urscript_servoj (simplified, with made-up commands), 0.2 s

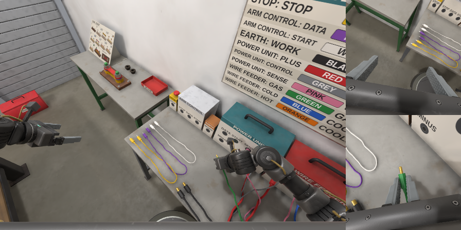R joints 10 34 -32 113 -65 -64 93, 414 -233 94, 39 10 -92, 24 -97 0, 14. L joints 3 76 -4 127 -62 -16 92, 440 415 315, 51 -27 -82, -48 -88 0, 110. Torso joints 930. Base. Head 0 51. Camera 126 0 820, 62 0 -78, 0 -100 0
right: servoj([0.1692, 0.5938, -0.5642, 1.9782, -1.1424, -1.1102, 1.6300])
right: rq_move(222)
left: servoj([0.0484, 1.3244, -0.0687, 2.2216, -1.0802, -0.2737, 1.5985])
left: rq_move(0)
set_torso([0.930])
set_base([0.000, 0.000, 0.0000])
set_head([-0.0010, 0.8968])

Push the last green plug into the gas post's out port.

right: servoj([0.1959, 0.5747, -0.5614, 2.0545, -1.4007, -1.1478, 1.9238])
right: rq_move(254)
left: servoj([0.0499, 1.3224, -0.0708, 2.2206, -1.0807, -0.2755, 1.5970])
set_torso([0.931])
set_base([0.000, 0.000, -0.0001])
set_head([-0.0010, 0.8956])
